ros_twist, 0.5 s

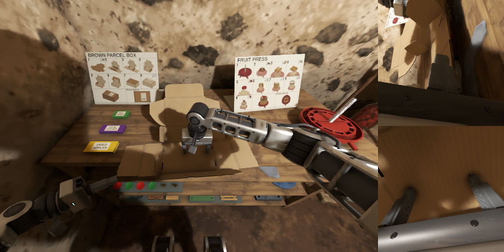R 433 -30 815, 1 0 -100, -1 100 0, 85. L 297 265 835, 54 -81 -24, -13 20 -97, 0. Base. Head 0 45. Camera 120 0 1281, 71 0 -71, 0 -100 0

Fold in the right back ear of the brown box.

right_twist: {linear: {x: 0.000, y: 0.000, z: 0.000}, angular: {x: 0.00, y: 0.00, z: 0.00}}
right_gripper: {position: 0.086}
left_twist: {linear: {x: 0.060, y: -0.015, z: -0.119}, angular: {x: -0.04, y: -0.02, z: 0.06}}
left_gripper: {position: 0.000}
cmd_vel: {linear: {x: 0.000, y: 0.000}, angular: {z: 0.000}}
head: {pan: 0.00, tilt: 0.00}
